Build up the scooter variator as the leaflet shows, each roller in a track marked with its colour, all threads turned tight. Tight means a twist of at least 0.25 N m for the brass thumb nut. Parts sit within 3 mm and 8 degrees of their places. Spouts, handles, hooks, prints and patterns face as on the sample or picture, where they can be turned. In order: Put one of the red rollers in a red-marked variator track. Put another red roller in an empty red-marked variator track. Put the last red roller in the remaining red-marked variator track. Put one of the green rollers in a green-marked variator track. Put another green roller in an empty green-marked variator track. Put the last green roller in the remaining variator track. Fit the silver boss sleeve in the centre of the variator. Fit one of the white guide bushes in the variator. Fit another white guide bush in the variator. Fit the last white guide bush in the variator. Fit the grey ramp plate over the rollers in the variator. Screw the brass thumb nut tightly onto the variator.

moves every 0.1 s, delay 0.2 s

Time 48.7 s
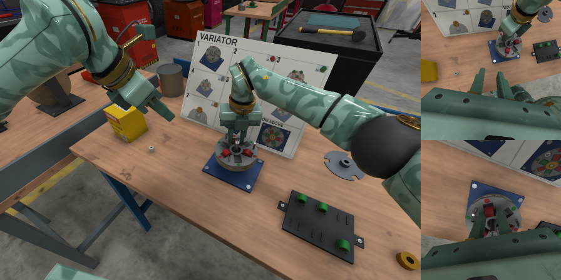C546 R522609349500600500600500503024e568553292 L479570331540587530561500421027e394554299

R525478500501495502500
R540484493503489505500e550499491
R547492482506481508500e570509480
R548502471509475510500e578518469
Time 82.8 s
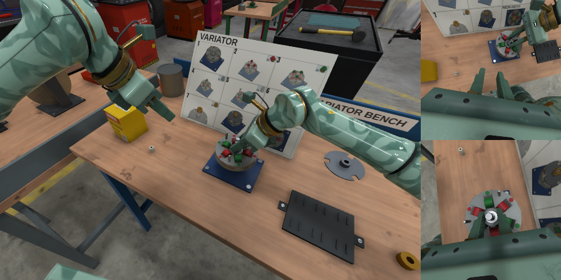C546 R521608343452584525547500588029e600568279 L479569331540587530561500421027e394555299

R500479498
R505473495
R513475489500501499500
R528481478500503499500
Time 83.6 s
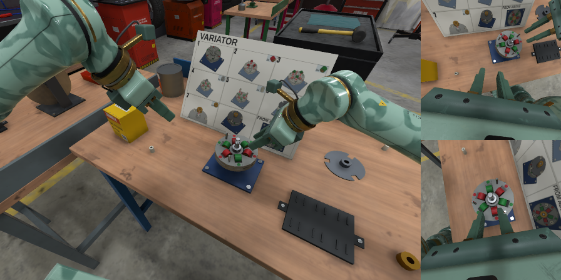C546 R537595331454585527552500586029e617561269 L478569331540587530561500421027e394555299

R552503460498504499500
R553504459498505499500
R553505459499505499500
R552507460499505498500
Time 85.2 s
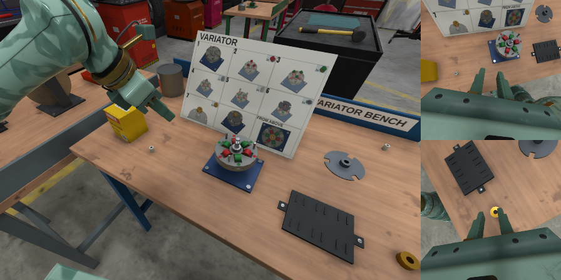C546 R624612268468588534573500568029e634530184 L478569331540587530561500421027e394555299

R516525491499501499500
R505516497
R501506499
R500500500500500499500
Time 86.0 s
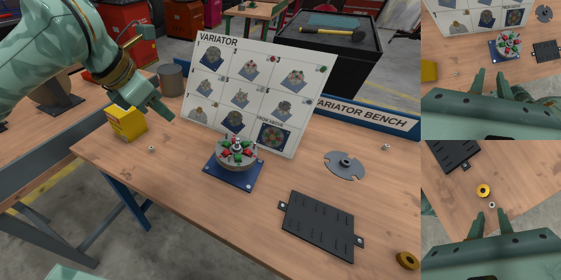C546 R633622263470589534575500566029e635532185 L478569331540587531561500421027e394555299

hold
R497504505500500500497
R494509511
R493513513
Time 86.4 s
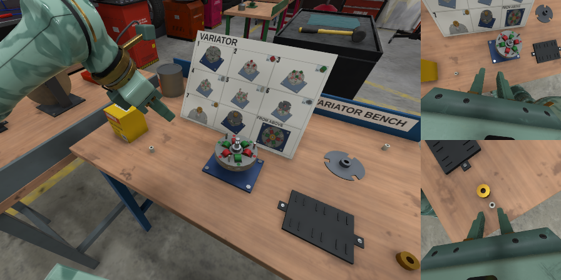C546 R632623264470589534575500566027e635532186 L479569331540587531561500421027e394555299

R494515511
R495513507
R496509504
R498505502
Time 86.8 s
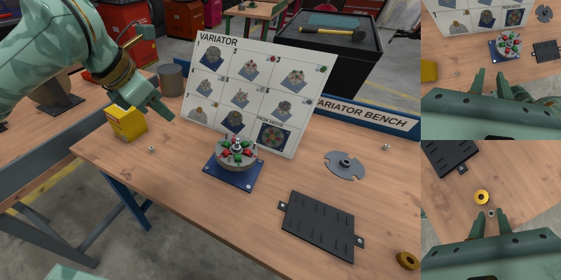C546 R629628268469589534575500566026e637536190 L478569331540587530561500421027e394555299

hold
hold
hold
R500499499500500500485
hold
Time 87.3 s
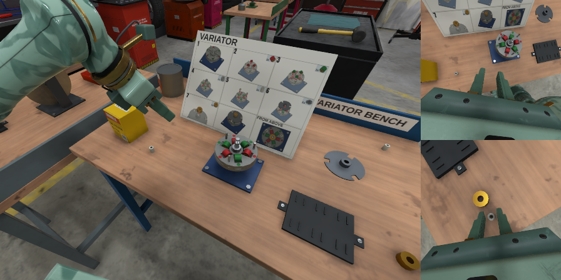C546 R629630269470589534575500566026e638537191 L478569331540587531561500421027e394555299

hold
hold
R499493500500500500495
R498480501
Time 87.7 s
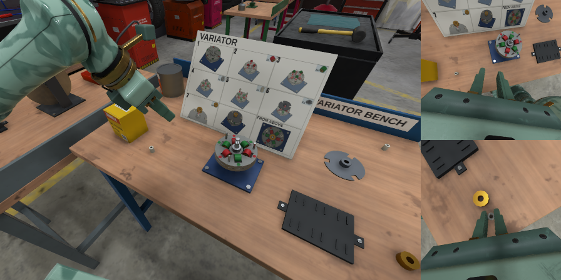C546 R629630269470589534575500566015e638537191 L478569331540587531561500421027e394555299

R491466507e496492490
R480455515e496495490
R468454524500499501500
R460459531
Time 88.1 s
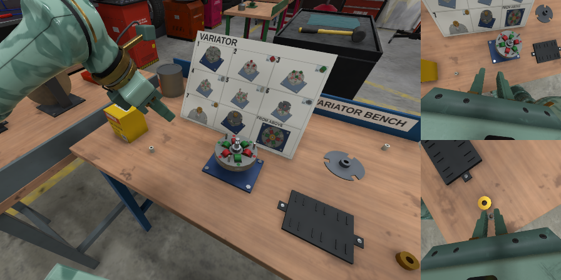C546 R625617272470589535575499566015e636534188 L479570331540587531561500421027e394555299

R454465537
R451472539
R450477539500499500500
R449481540
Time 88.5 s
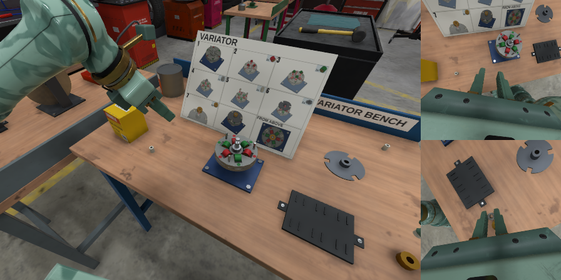C546 R607602286470589534575500566015e639539197 L479570331539587531561500421027e394555299

R448484542
R447486542e497526568
R447488542
R448490542500500500500
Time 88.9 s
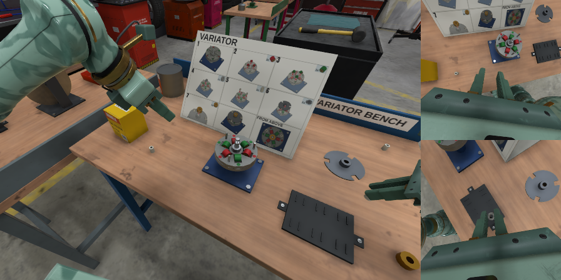C546 R585595303470589534575500566015e640552222 L478569331539587531561500421027e394554299

R447493543
R447494544
R447496543
R447498543
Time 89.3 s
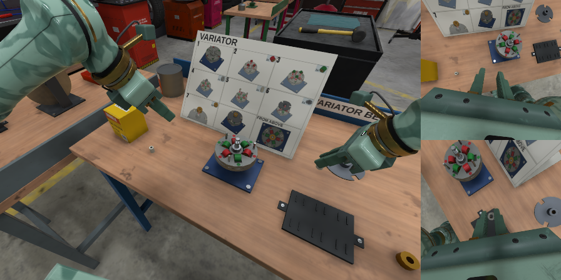C546 R563591321470589534575500566015e630557252 L478569331539587531561500421027e394554299

R448502542
R451507540
R462512531
R478518518
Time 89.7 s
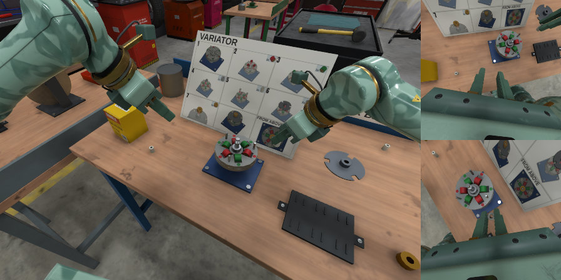C546 R541592338470589534575500566015e612558273 L479570331539587531561500421027e394555299

R491518508
R498511502
hold
hold
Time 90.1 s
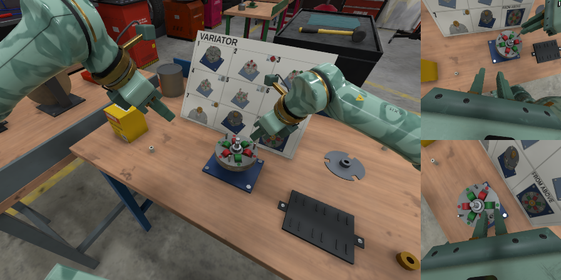C546 R534598343470589535575500566015e606561277 L478569331539587531561500421027e394555299

hold
hold
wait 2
R501505500
R501510501
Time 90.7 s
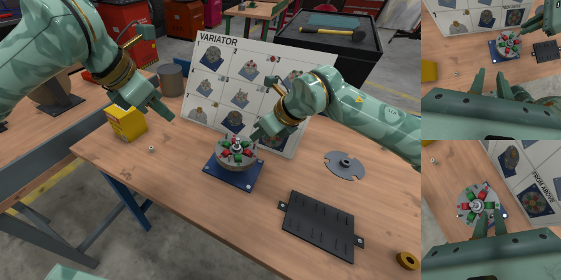C546 R534598343470589535575500566015e606561277 L478570331540587530561500421027e394555299

R501511501
R500509500
R500509500
R500510500
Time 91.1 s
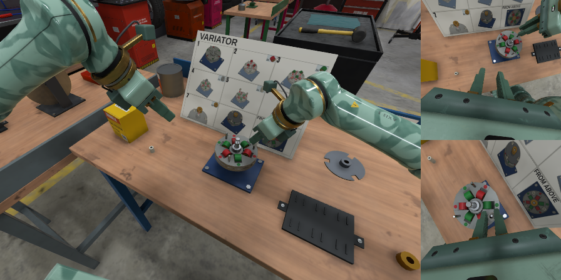C546 R534602343469589534575500566015e606564277 L478570331540587530561500421027e394555299

R500510500
R501509500
hold
R501502500
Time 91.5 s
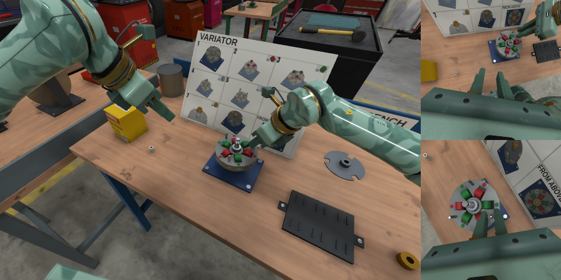C546 R534606343469589534575500566015e606566276 L479569331540587531561500421027e394555299

hold
hold
R501502500500500500510
R501502500500500500503
R500495499
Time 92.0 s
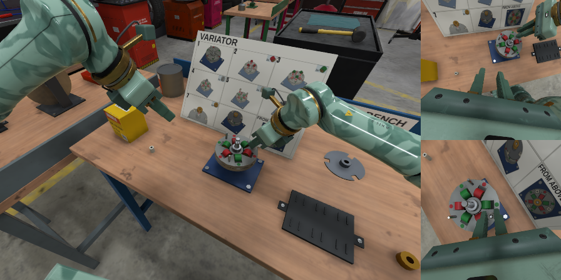C546 R535606344469589535575500566025e606566276 L479570331540587531561500421027e394555299

R499484499
R504474494
R513470486
R525474475501499501500
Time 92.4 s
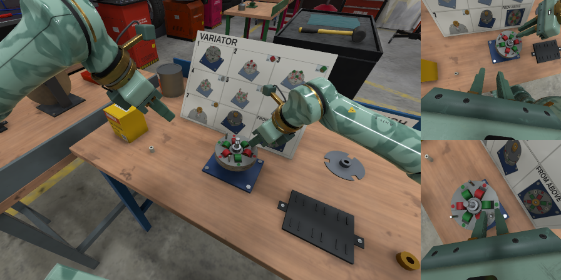C546 R535601343469589535575500566018e607563276 L479569331540587530561500421027e394555299

R534483465
R541493458501499501500
R543500456
R542505456500499501500
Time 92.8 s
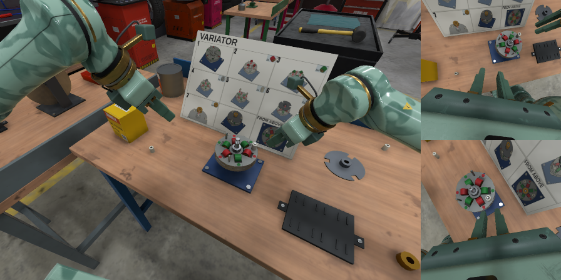C546 R548593330468588536574499567018e621560264 L478569331540587530561500421027e394555299

R540507457500499501500
R535507463501500501500
R527507472
R517505482
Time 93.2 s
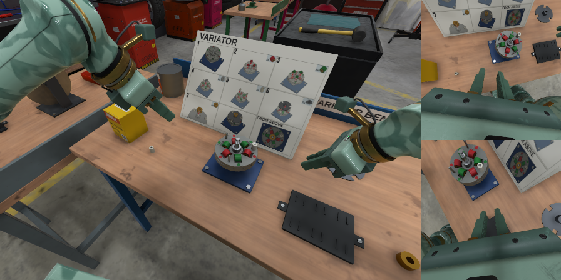C546 R565596314467587537574499567018e634559242 L478569331540587530561500421027e394555299

R507502492
hold
hold
hold
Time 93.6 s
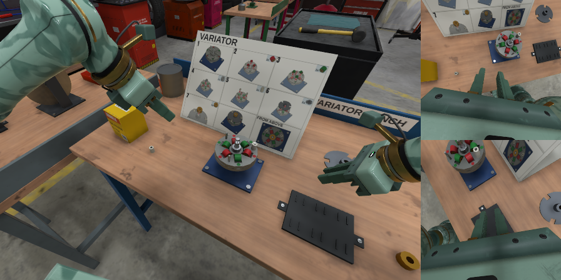C546 R570597309466587537574500567018e637558235 L478570331540587530561500421027e394555299

B502499500
B507498500
B513495500
B519493500
B523492500
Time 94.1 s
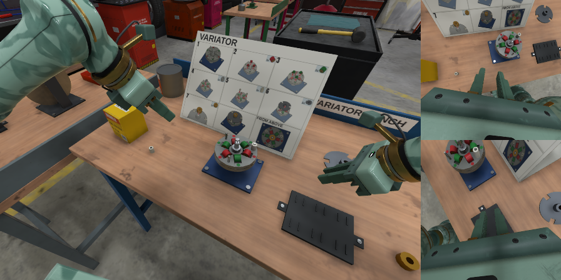C546 R570597309467587537574499567018e638558237 L479569331540587531561500421027e395555300

B524491500
B522492500
B518493500
B512496500
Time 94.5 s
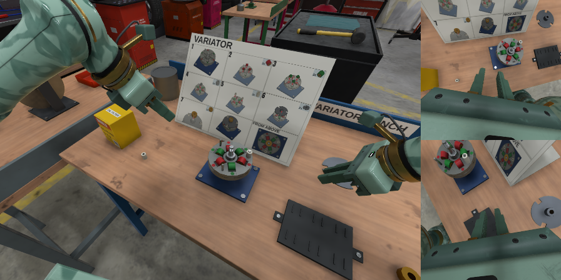C546 R570597309467587537574500567018e638558236 L478570331540587530561500421027e395555300

hold
hold
hold
hold
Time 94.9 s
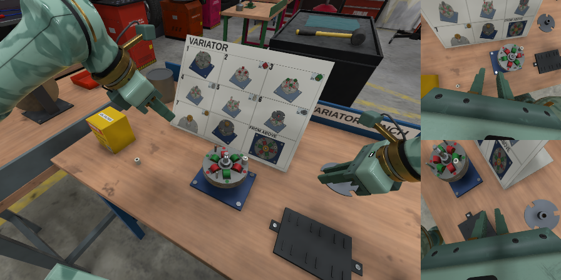C546 R570597309466587537574500567018e637558235 L478570331539587530561500421027e394555298

hold
hold
hold
L486507499500497500500
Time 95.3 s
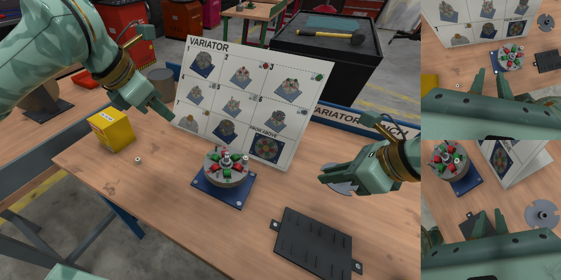C546 R570597309467587537574500567018e637558235 L478570331540587530561500421027e394555299

L472515500499493501500
L458526501499489501500
L450534502499485501500
L447541503499483501500
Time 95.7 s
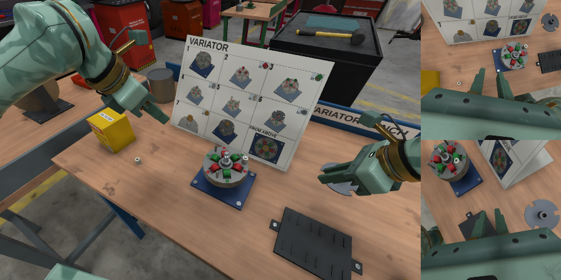C546 R570597309466587537574500567018e637558235 L471574331537587532566500425027e386555290

L450545505499482501500
L456551509500481501500
L463555512501481500500
L472557515501482500500
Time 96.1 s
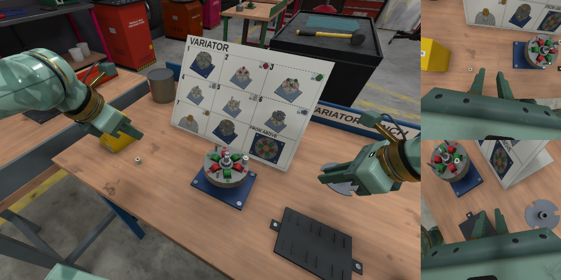C546 R570597309466587537574500567018e637558235 L450592333527588539582499443027e374551272

L481557516501484500500
L491547514501489500500
L498534510501494500500
L501518505
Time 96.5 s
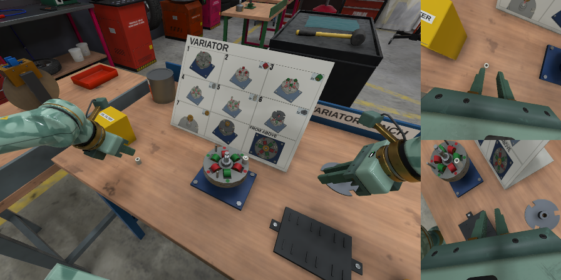C546 R570597309467587537574500567018e637558235 L440615339517588545594500465027e374556270

L502506502
hold
hold
hold
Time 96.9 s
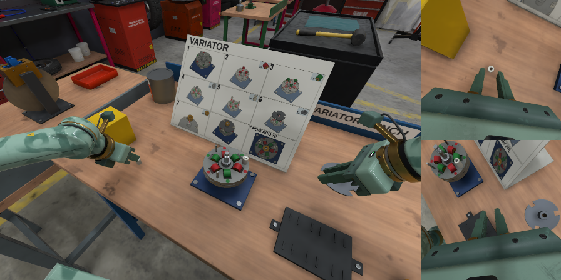C546 R570597309467587537574500567018e637558235 L440622341516587546595500468027e375560272

L502508505
L504517511
L505519512
L504514509
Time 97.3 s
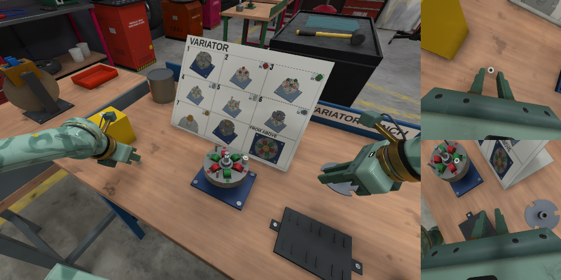C546 R570597309467587537574500567018e637558235 L440625343516587546595500468027e376563273

L502507504
hold
hold
hold
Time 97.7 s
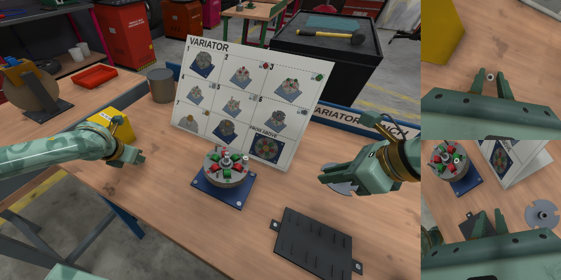C546 R570597309467587537574500567018e637558235 L441629346516587546595500468027e378566275

R515501504500504499508 L500499500500499500485
R531502510500509499500 L500497499500500500500
R548504515500514499500 L501486499500502500500
R559506519500518498500 L503473498500504500500
R565507521501522498500 L511458495499507500495
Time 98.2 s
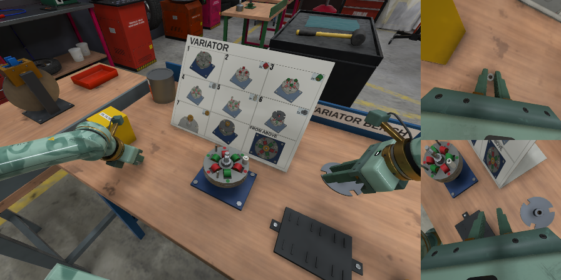C546 R578598312470587540579499561026e638557231 L441628345516587546595500468015e378565274

R566507522502524498500 L521449491499511501500
R567509523504525498500 L534447485498514501500
R567510524505525498500 L544453480498516501500
R567512525506525499500 L553460477499518500500
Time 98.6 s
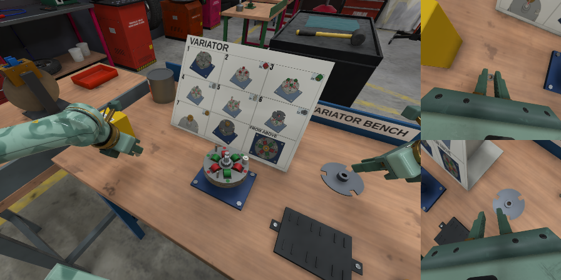C546 R605601321486587548594497534026e639556227 L447611343520588544590501457015e378561277

R565514525507525500500 L558467475499518500500
R564516526508524500500 L561474474499518499500
R561519527509522501500 L562480473500518499500
R557524529510520501500 L563486472501517499500
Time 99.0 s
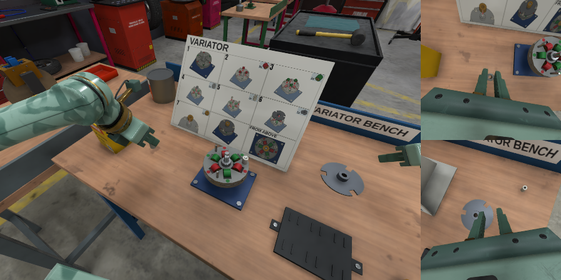C546 R632607332505583556600495499026e638560229 L469595333530588536577500436015e389564291

R550528528509518501500 L563492472501516499500
R536528523506512500500 L561499473501514498500
R520524517504507500500 L553506477501511498500
R508514510 L535514484500507498500
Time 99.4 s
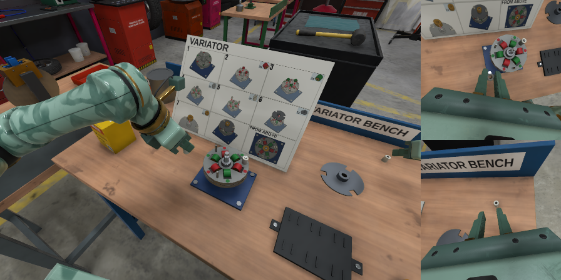C546 R654617344518576562596500472026e633568238 L495590322538588529559501419015e409567306

L517519491500502499500
L505515496
hold
hold
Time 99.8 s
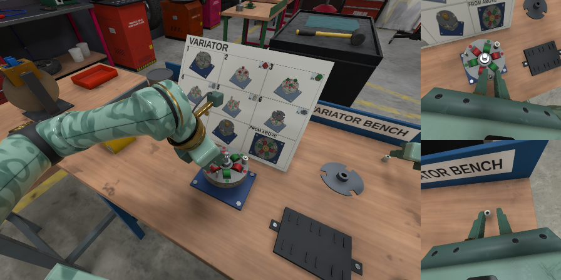C546 R657623347521575563595500468026e631570241 L509596317542587526552500415015e418573308

hold
hold
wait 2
R497509505 L501506499
R494517509 L502511498
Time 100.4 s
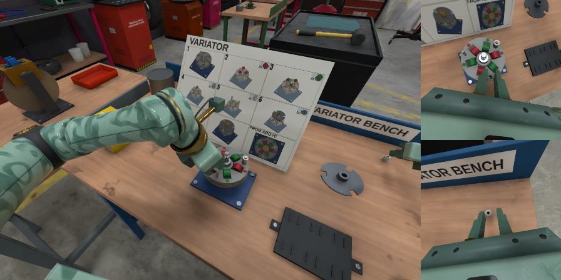C546 R657623347521575563595500468026e631570241 L509597317542587526553500415015e418573308

R496519511 L501512499
R501513510 L500509500
R502506505501500499500 L500508500
R501501501 L499508499
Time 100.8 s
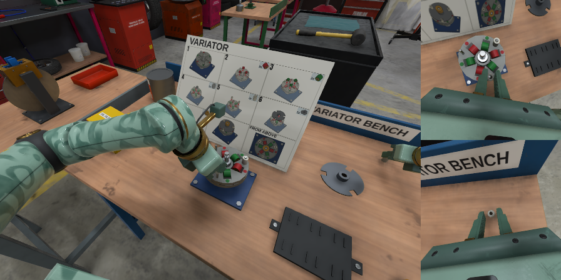C546 R656629351521575563595500469026e628573247 L509600316542587526553500415015e418576306

L499508499
L500507500
L500508500
L500507500
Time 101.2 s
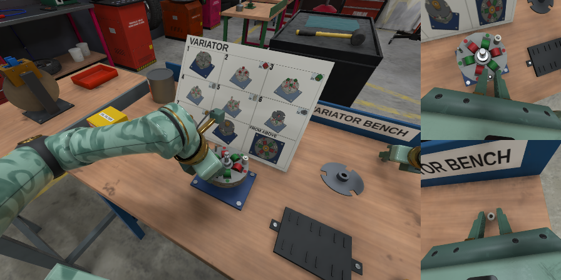C546 R656630352521574564595500469026e627574247 L509604316542587526553500415015e417579305

L499505500
hold
hold
R500500500500500500485 L499501500500500501510
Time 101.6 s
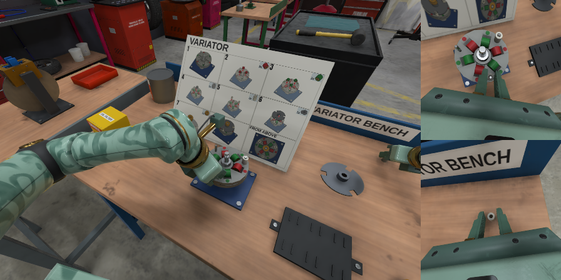C546 R656630352521574564595500469026e627574247 L509606316542587526553500415015e417580304

L499501500500500501509
L500500499
hold
R499493500499499500495 L500494499
